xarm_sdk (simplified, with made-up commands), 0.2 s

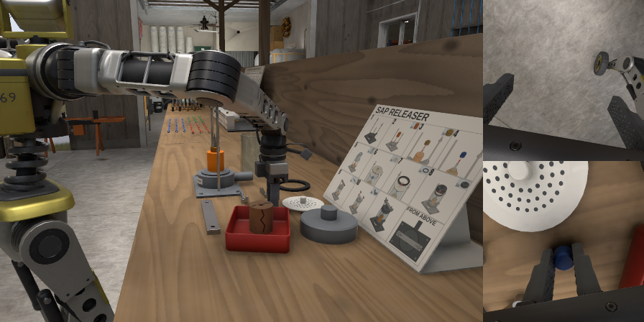R 427 -416 20, 0 0 -100, -56 -83 0, 21. L 160 553 252, 0 0 -100, 0 -100 0, 110. Base. Camera -244 -986 342, 68 70 -23, 71 -70 -1
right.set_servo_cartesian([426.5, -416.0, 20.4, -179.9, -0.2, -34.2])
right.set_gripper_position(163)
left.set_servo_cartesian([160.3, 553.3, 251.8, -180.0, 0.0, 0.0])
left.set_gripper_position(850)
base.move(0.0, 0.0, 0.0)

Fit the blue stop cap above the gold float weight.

right.set_servo_cartesian([427.2, -413.8, 56.4, -179.9, -0.2, -34.2])
right.set_gripper_position(1)
left.set_servo_cartesian([160.1, 553.4, 251.8, -180.0, 0.0, 0.0])
base.move(-0.1, -0.1, 0.0)
